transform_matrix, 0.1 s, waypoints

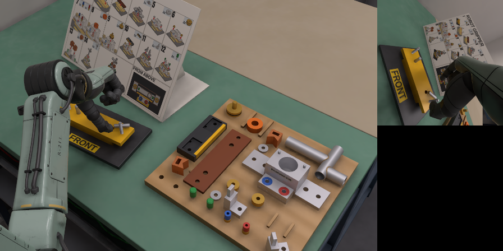R 627 168 97, 18 -30 -94, 93 35 7, 45, tips 20 14 145, 20 103 150, 8 52 89, -14 48 80. Base. Camera 15 -265 819, 64 25 -73, 36 -93 -1
matrix: -0.309 0.934 0.177 0.627 0.889 0.350 -0.295 0.168 -0.338 0.066 -0.939 0.097; gripper: 0.045; thumb: 0.020 0.014 0.145; index: 0.020 0.103 0.150; middle: 0.008 0.052 0.089; ring: -0.014 0.048 0.080
base: 0.000 0.000 0.000

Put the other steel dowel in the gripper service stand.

matrix: -0.263 0.954 0.140 0.629 0.912 0.294 -0.288 0.164 -0.316 0.052 -0.947 0.095; gripper: 0.030; thumb: 0.022 0.023 0.129; index: 0.022 0.090 0.132; middle: 0.008 0.053 0.089; ring: -0.014 0.048 0.079
base: 0.000 0.000 0.001
